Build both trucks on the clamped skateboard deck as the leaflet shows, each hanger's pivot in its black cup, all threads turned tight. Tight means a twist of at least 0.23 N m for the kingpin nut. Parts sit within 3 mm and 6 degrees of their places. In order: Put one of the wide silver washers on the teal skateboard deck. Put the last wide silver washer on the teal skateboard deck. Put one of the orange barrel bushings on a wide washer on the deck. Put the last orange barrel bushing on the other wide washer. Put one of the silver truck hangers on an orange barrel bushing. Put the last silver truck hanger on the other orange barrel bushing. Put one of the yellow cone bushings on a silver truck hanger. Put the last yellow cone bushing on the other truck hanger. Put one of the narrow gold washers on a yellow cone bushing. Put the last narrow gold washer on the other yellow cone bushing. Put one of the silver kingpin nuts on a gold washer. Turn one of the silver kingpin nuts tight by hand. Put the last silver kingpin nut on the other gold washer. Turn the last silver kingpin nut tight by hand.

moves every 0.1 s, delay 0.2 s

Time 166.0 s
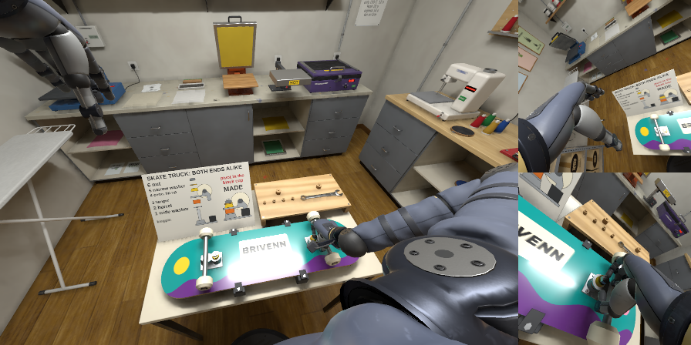C545 R555669333500600500482500598016t517525607i517569608m506543574r490540566l479539560e617564305 L441532317500600500546500411096t515512623i521394624m504394625r487393622l472396602e392507246

R478500495
R484498488
R495500487t502502499
Rt500501500
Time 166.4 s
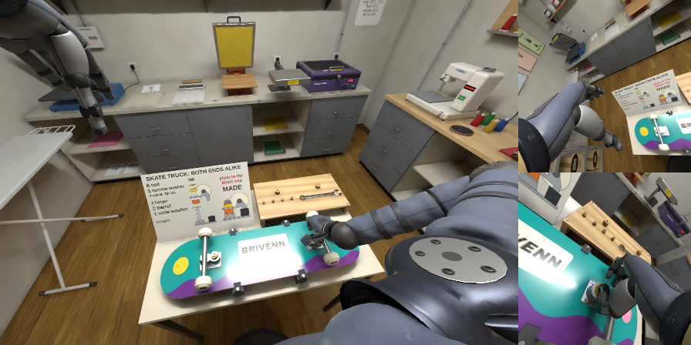C545 R549669335500600500482500598016t517525607i517568608m506543574r490540566l479539560e613567309 L441532317500600500546500411096t515512623i521394624m504394625r487393622l472396602e392507246

R501500498
hold
hold
R501500495
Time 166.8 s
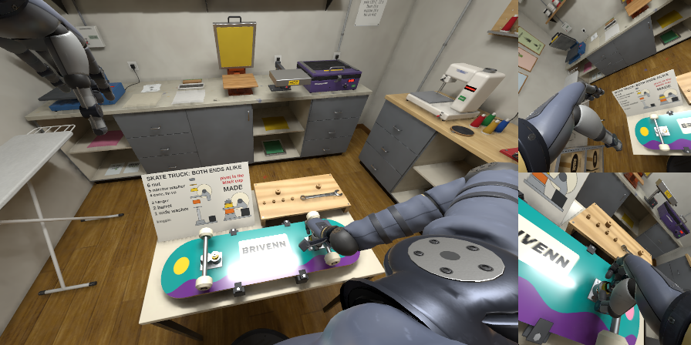C545 R548669333500600500482500598015t517526607i517568608m506543574r490540566l479539560e613568309 L441532317500600500546500411096t515512623i521394624m504394625r487393622l472396602e392507246

R505500492
R516500496
R523500503
R518501514
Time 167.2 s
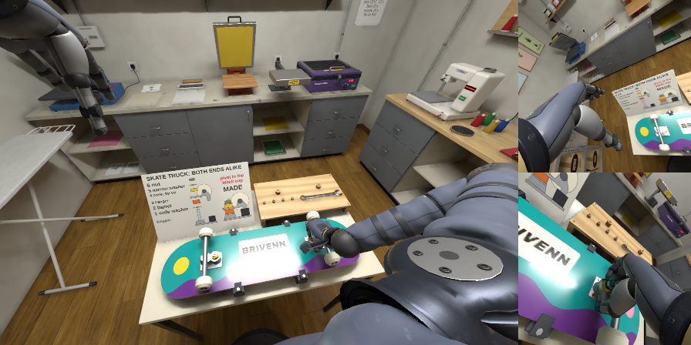C545 R550669330500600500482500598015t517526607i517568608m506543574r490540566l479539560e616566307 L441532317500600500546500411096t515512623i521394624m504394625r487393622l472396602e392507246

R503500521i500497499
R487499515
R477500501
R483500486
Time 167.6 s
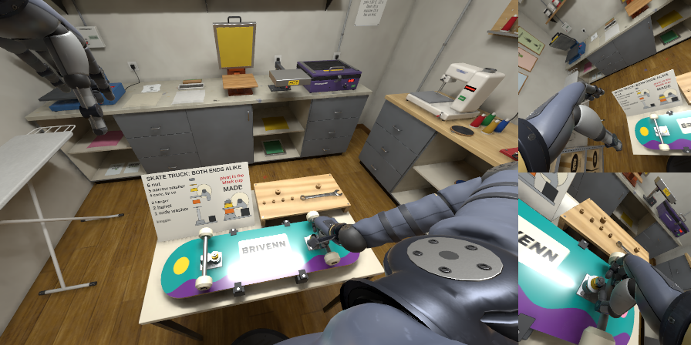C545 R554669337500600500482500598015t517526607i517568608m506543574r490540566l479539560e615565307 L441532317500600500546500411096t515512623i521394624m504394625r487393622l472396602e391507246

R495499479t504502499
R513500485t501501499
R523500499
R519500514i500499500
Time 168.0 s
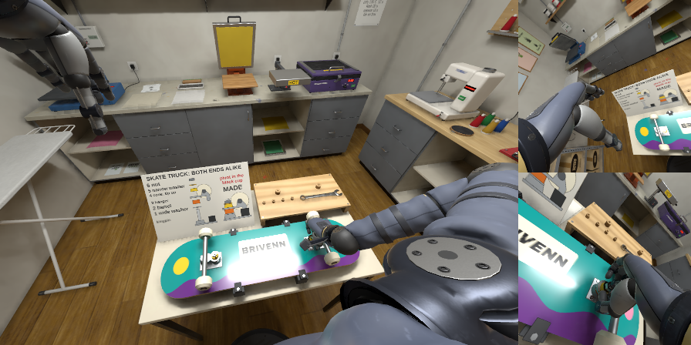C545 R550669331500600500482500598015t517526606i517568608m506543574r490540566l479539560e616566307 L441533317500600500546500411096t515512623i521394624m504394625r487393622l472396602e393507246

R505500521
R486500515
R476500501
R482499486
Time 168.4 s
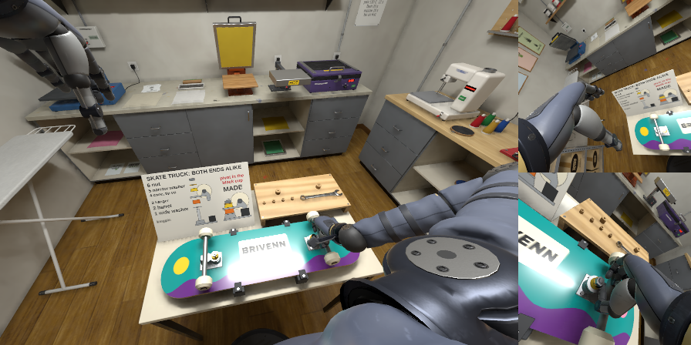C545 R554669337500600500482500598015t517526606i517568608m506543574r490540566l479539560e615565307 L441532317500600500546500411096t515512623i521394624m504394625r487393622l472396602e391507246

R495499479
R513500485t501500500
R523500499
R518500515
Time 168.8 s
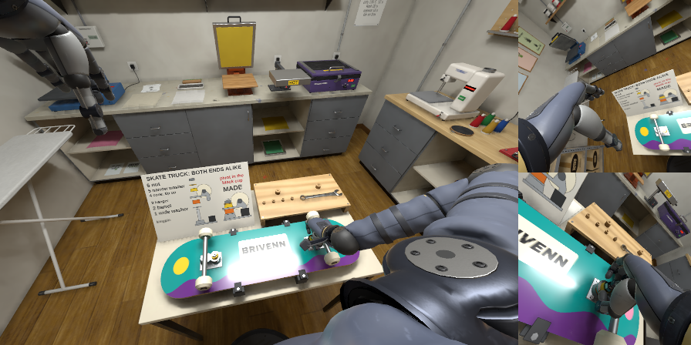C545 R551669331500600500482500598015t517526606i517568608m506543574r490540566l479539560e616566306 L441533317500600500546500411096t515512623i521394624m504394625r487393622l472396602e393507246

R505500521i500497499
R487500515
R477500501e489510514
R481499486
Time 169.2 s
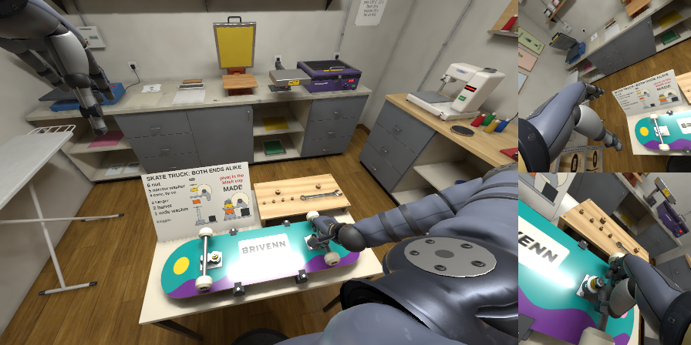C545 R554669337500600500482500598015t517525606i517568608m506543574r490540566l479539560e615566306 L441532317500600500546500411096t515512623i521394624m504394625r487393622l472396602e391507246

R495499479t503502500
R514500484
R523500499
R520501514
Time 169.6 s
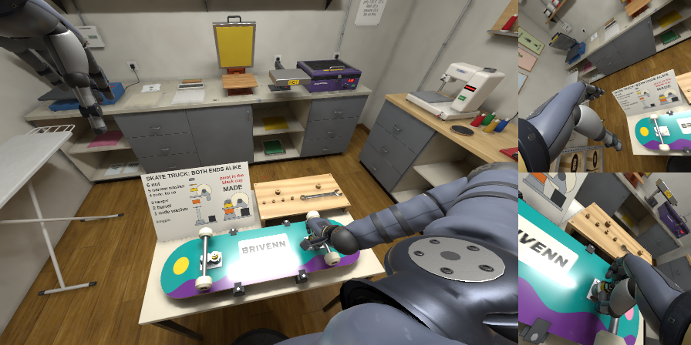C545 R551669331500600500482500598015t517526606i517568608m506543574r490540566l479539560e616566307 L441532317500600500546500411096t515512623i521394624m504394625r487393622l472396602e393507246

R504501521
R486500515
R476499501
R482499486t501501500
